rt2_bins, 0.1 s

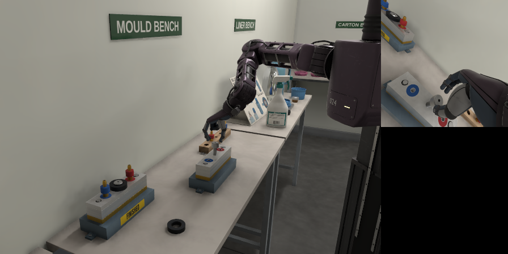R 405 -282 156, 0 0 -100, 83 -56 0, 33, tips 12 16 104, 20 62 105, 6 62 105, -8 34 53, -18 33 47. Base. Camera 703 755 559, -19 -93 -32, -98 19 0

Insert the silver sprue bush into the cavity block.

0 128 128 128 128 128 128 148 128 128 128 128 128 128 128 128 128 128 127 129 128 128 128 128 128 128
